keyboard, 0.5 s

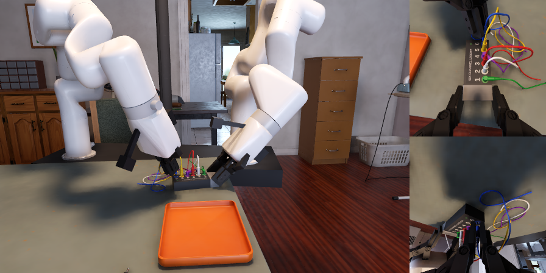R -86 213 602, 26 91 33, -79 0 62, 6. L 33 243 629, -69 71 -15, -20 0 98, 44. Camera 1074, 0 24 97, 100 1 0

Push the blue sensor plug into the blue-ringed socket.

R> a1 f9 w2 x6 L> x10
